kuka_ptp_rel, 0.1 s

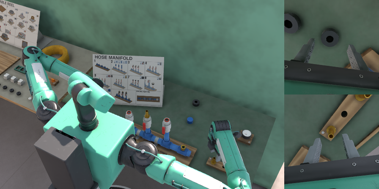R joints 103 94 -108 128 -94 86 -104, 383 -459 86, 0 0 -100, -66 -75 0, 46. L joints 106 55 -122 139 -98 72 -68, 373 227 51, 0 1 -100, 50 -87 -1, 72. Torso joints 546. Base. Camera -547 -646 1443, 59 37 -71, 49 -87 -5

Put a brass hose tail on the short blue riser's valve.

; hold
